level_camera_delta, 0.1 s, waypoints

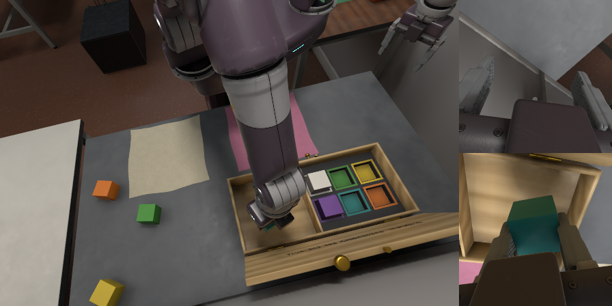R 37 556 119, -1 100 0, -85 -1 -53, 50. L 437 498 542, 0 100 0, -66 0 75, 94. Base. Camera 1475, -9 88 46, 99 10 0

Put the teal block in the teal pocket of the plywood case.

R577499514500512499490 L500500500 B500500500
